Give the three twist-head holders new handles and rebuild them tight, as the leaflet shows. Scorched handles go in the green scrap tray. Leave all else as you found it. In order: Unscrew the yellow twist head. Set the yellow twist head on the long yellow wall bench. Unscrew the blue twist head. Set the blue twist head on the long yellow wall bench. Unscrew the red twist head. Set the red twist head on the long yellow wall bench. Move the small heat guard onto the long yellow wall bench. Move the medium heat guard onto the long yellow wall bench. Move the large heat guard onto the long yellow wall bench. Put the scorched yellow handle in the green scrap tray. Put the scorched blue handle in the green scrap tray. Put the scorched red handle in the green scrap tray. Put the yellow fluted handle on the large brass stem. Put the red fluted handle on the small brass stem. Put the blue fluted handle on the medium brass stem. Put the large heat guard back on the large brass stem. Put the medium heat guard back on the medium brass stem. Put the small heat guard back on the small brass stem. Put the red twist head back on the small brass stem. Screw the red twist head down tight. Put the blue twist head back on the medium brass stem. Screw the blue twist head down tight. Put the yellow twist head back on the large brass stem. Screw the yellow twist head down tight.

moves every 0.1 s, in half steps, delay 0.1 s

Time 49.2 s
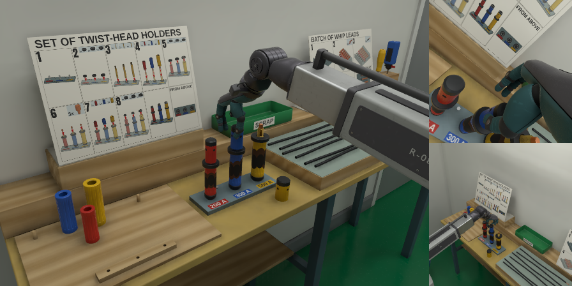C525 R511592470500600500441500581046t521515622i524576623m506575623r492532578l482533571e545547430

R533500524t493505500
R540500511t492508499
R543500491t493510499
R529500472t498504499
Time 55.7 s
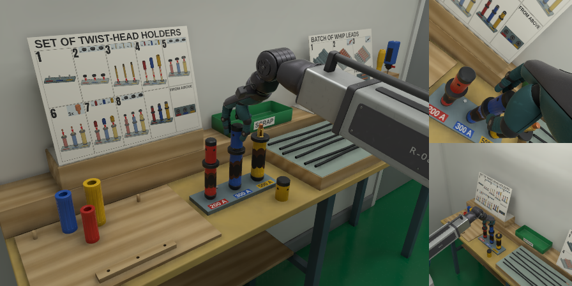C525 R513591462500600500441500581043t515519622i524574623m506580623r492532578l482533571e547546423

R490502546i500503500m500499500
R507500543
R522498530m500502500
R529500525
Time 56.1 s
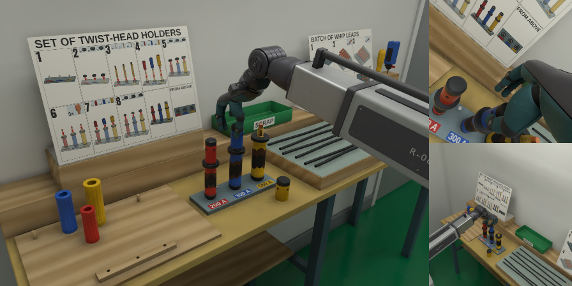C525 R510591469500600499441501581043t517517622i524576623m506575623r492532578l482533571e544546430

R533500524t494505499m500501500
R541500509t493508499
R545500492t493510499
R531500488t498504499
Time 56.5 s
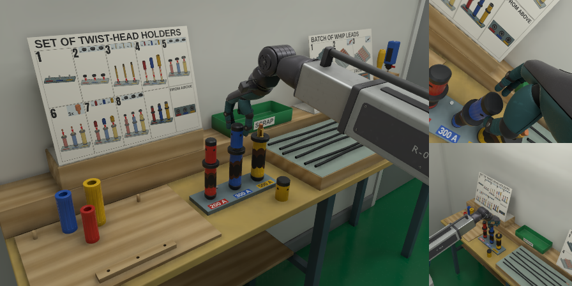C525 R518591472500600500441500581042t514519622i524576623m506576623r492532578l482533571e552546431

R511500495t501500500
Rt502498500
hold
R500500498
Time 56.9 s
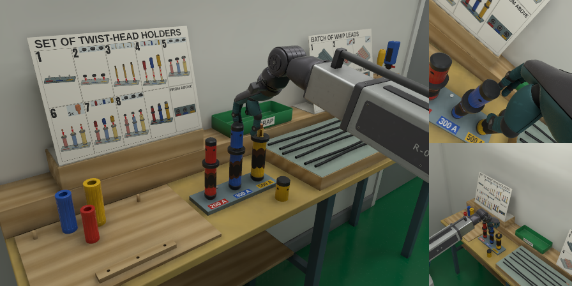C525 R521591471500600500441500581041t514520622i524576623m506576623r492532578l482533571e554546430

R496500486
R493502475
R482502472
R472500473
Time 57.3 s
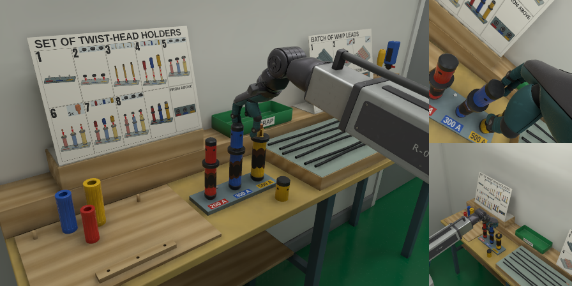C525 R520591467500600500442500581044t514519622i523581623m506576623r492532578l482533571e553546427

R466500472i501492500
R466500472i500490500
R468500484i500493499m501493499
R468502502i500499500m501491499
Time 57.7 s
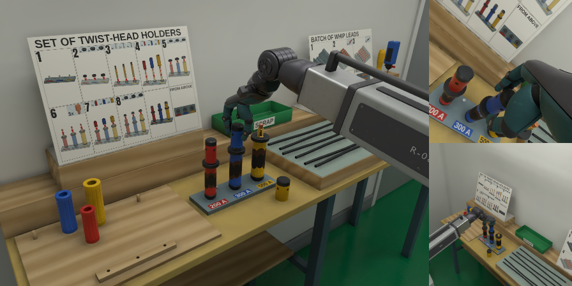C525 R513591462500600500441500581043t514519622i524574623m506580623r492532578l482533571e547546423

R477502529i500502500m500493499
R488500548m500499500
R507500543m500501500
R522500530
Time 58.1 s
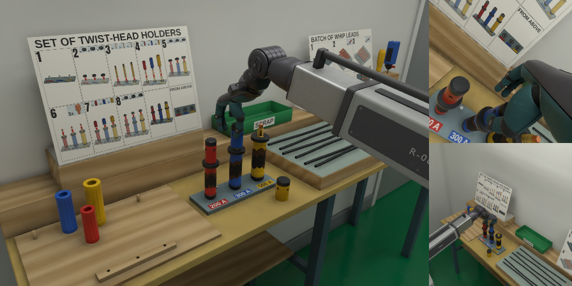C525 R510591469500600499441501581043t517518622i524576623m507575623r492532578l482533571e544546430

R531500524m500501500
R533500524t494504500
R541500509t492507499
R545500490t493509499
